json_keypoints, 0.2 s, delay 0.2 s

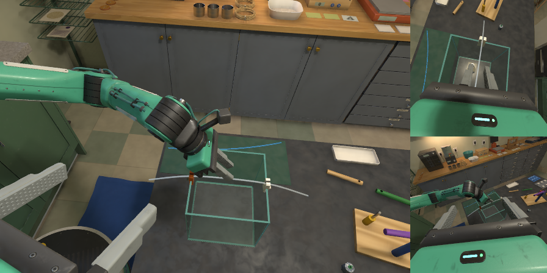R 490 -174 1307, 61 69 -39, 76 -64 4, 110. L 713 -25 1030, 59 -25 -77, -35 -94 4, 26. Camera 563 -312 1546, 19 61 -77, 96 -27 2
{"right": {"points": [417.3, -257.3, 1354.1, 440.3, -132.3, 1304.2, 539.5, -216.1, 1309.5]}, "left": {"points": [641.4, 5.2, 1121.6, 704.7, -46.2, 1030.6, 720.6, -3.4, 1028.9]}}

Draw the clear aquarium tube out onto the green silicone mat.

{"right": {"points": [417.1, -257.0, 1354.2, 440.1, -132.1, 1304.3, 539.4, -215.9, 1309.7]}, "left": {"points": [646.8, 2.3, 1090.3, 710.6, -47.1, 999.1, 725.1, -8.1, 997.6]}}
